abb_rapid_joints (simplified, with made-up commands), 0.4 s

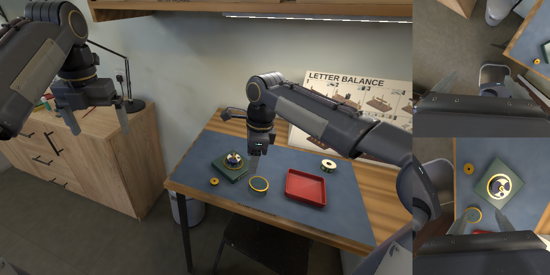R joints -4 23 25 76 -27 93 -50, 466 -148 107, 0 0 -100, 98 -19 0, 64. L joints -14 20 2 50 -22 115 7, 453 248 236, 0 0 -100, 0 -100 0, 110. Torso joints 315. Base. Camera 59 -2 499, 80 -2 -60, -3 -100 0
T_ROB_R: MoveAbsJ [-4.1,23.0,24.9,76.0,-27.2,92.8,-50.3], v10, fine, tool0;
T_ROB_R: g_MoveTo 64.3;
T_ROB_L: MoveAbsJ [-14.2,19.6,1.8,49.8,-22.0,114.6,7.4], v10, fine, tool0;
T_ROB_L: g_MoveTo 110.0;
Set_torso [314.9];
Set_base [0.0,0.0,0.0];

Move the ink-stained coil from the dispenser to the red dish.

T_ROB_R: MoveAbsJ [-9.6,34.9,24.1,60.7,-31.0,97.0,-49.4], v200, fine, tool0;
T_ROB_L: MoveAbsJ [-14.2,19.5,1.8,49.9,-21.9,114.6,7.4], v10, fine, tool0;
